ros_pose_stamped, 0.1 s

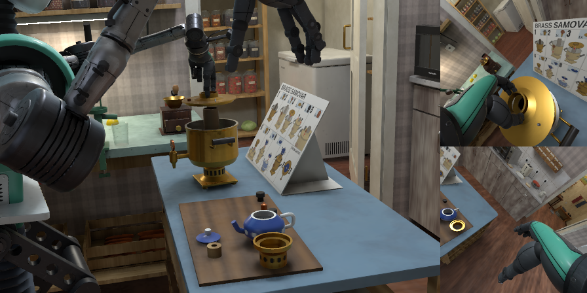R 367 -470 467, 1 0 -100, 100 1 1, 96, tips 15 -12 123, 21 106 124, 4 106 125, -13 107 122, -28 104 102. L 612 343 294, 0 0 -100, -51 -86 0, 50, tips 15 -14 124, 24 -79 125, 6 -80 125, -10 -43 56, -22 -41 51. Base. Camera -4 -1128 546, 39 88 -26, 91 -41 -5
right_pose: {position: {x: 0.3665, y: -0.4699, z: 0.4674}, orientation: {x: 0.704, y: 0.710, z: 0.003, w: 0.001}}
right_gripper: {position: 0.0960}
right_thumb: {thumb_x: 0.0149, thumb_y: -0.0120, thumb_z: 0.1231}
right_index: {index_x: 0.0211, index_y: 0.1056, index_z: 0.1242}
right_middle: {middle_x: 0.0039, middle_y: 0.1063, middle_z: 0.1253}
right_ring: {ring_x: -0.0126, ring_y: 0.1067, ring_z: 0.1216}
right_little: {little_x: -0.0282, little_y: 0.1043, little_z: 0.1022}
left_pose: {position: {x: 0.6122, y: 0.3425, z: 0.2936}, orientation: {x: 0.964, y: -0.266, z: -0.002, w: 0.001}}
left_gripper: {position: 0.0503}
left_thumb: {thumb_x: 0.0152, thumb_y: -0.0138, thumb_z: 0.1243}
left_index: {index_x: 0.0238, index_y: -0.0788, index_z: 0.1253}
left_middle: {middle_x: 0.0062, middle_y: -0.0796, middle_z: 0.1252}
left_ring: {ring_x: -0.0101, ring_y: -0.0425, ring_z: 0.0558}
left_little: {little_x: -0.0219, little_y: -0.0414, little_z: 0.0511}
base: {forward: 0.0000, left: 0.0000, turn_left: 0.000}

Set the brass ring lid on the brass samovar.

right_pose: {position: {x: 0.3660, y: -0.4701, z: 0.4675}, orientation: {x: 0.704, y: 0.710, z: 0.003, w: 0.001}}
left_pose: {position: {x: 0.6138, y: 0.3441, z: 0.2892}, orientation: {x: 0.964, y: -0.266, z: -0.001, w: 0.001}}
left_gripper: {position: 0.0354}
left_thumb: {thumb_x: 0.0170, thumb_y: -0.0358, thumb_z: 0.1202}
left_index: {index_x: 0.0226, index_y: -0.0665, index_z: 0.1234}
left_middle: {middle_x: 0.0061, middle_y: -0.0692, middle_z: 0.1230}
left_ring: {ring_x: -0.0106, ring_y: -0.0421, ring_z: 0.0562}
left_little: {little_x: -0.0212, little_y: -0.0405, little_z: 0.0517}
base: {forward: 0.0000, left: -0.0002, turn_left: 0.000}
